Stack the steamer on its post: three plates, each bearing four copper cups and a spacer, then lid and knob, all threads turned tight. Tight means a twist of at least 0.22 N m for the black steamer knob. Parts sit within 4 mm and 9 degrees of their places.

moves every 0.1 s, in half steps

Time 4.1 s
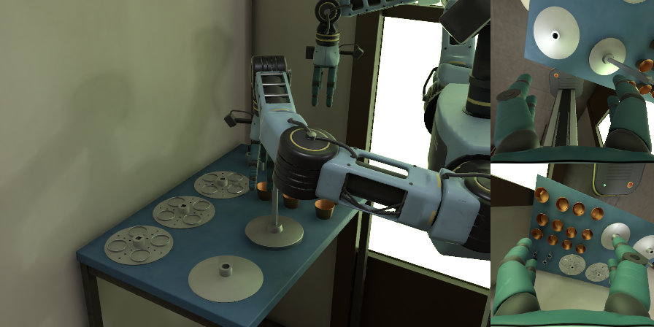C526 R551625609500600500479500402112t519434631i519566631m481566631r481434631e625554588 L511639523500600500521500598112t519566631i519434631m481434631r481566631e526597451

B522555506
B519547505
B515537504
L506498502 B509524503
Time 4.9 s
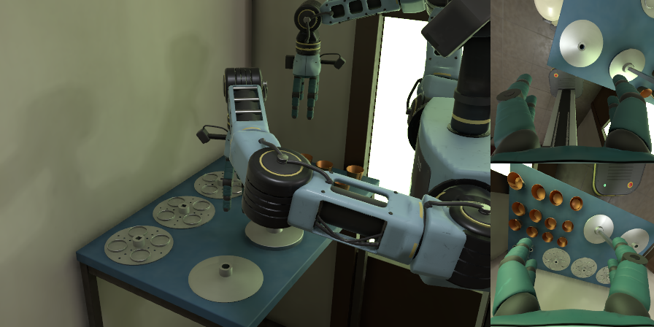C526 R539626592500600499481499402112t519434631i519566631m481566631r481434631e611554568 L501639506500600500519500598112t519566631i519434631m481434631r481566631e513597430

hold
hold
hold
hold
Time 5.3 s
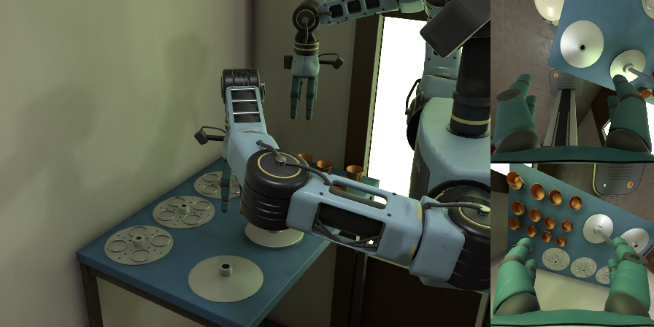C526 R538626591500600500481500402112t519434631i519566631m481566631r481434631e610554568 L500639504500600500519500598112t519566631i519434631m481434631r481566631e513597430

hold
hold
hold
hold
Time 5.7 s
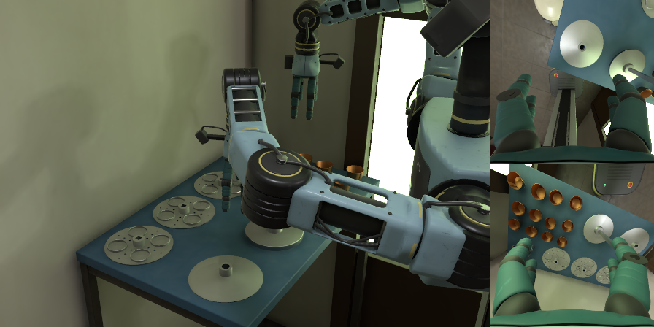C526 R538626591500600499481499402112t519434631i519566631m481566631r481434631e610554568 L500639505500600500519500598112t519566631i519434631m481434631r481566631e513597430

hold
hold
R501498498499502504500
R489500497490510514500
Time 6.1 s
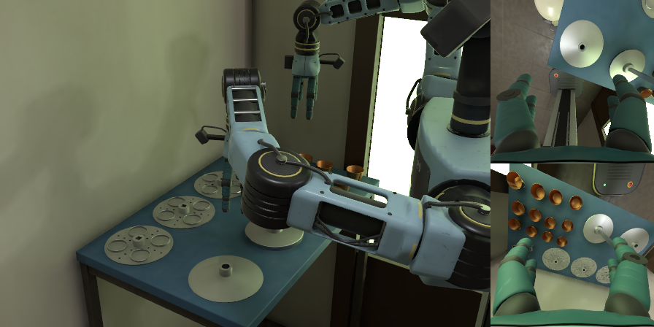C526 R538626591499600499480499402112t519434631i519566631m481566631r481434631e610554568 L500639505500600500519500598112t519566631i519434631m481434631r481566631e513597430

R468502496476522532500
R442498499455540558500e539546543
R412486507434560580500e553572558
R386466526412582599500e560600571
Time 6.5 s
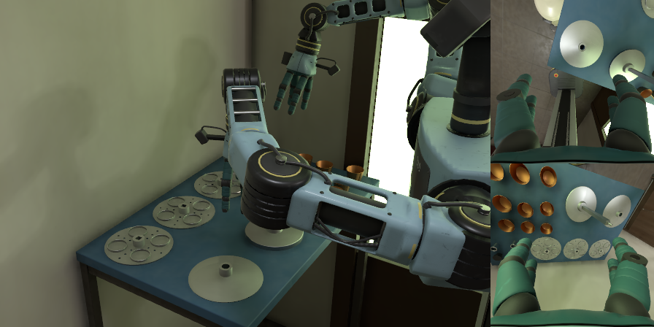C526 R528625591468592479464467413112t519434631i519566631m481566631r481434631e615560574 L500639505500600500519500598112t519566631i519434631m481434631r481566631e513597430

R363448552390602609500
R352440589369620609500
R350454622349630598500
R351494639333630577500e474686578
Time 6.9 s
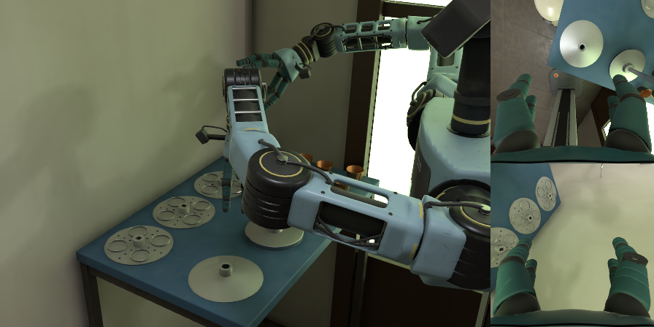C526 R504616604411536471467407486112t519434631i519566631m481566631r481434631e622581587 L500639505500600500519500598112t519566631i519434631m481434631r481566631e513597430

R349552626324624551500e433684568
R339610583324608522500
R332654516333590493500
R338672449349570469500e347602514
